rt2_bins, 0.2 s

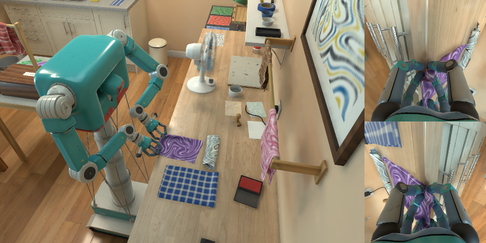R 331 -47 915, 71 10 -70, -55 71 -45, 6, tips 0 -11 119, 9 0 118, 0 9 119, -10 0 119. L 328 78 911, 71 -7 -70, 53 71 46, 15, tips 0 16 121, 13 0 120, 0 -13 120, -15 0 121. Base. Camera 669 -909 2011, -16 71 -69, 98 22 -1

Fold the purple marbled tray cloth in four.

0 128 128 129 128 128 128 255 128 129 127 126 128 127 128 127 127 129 128 127 128 128 129 128 128 128 231 128 128 128 128 128 129 128 127 129 128 128 128 128 128 128
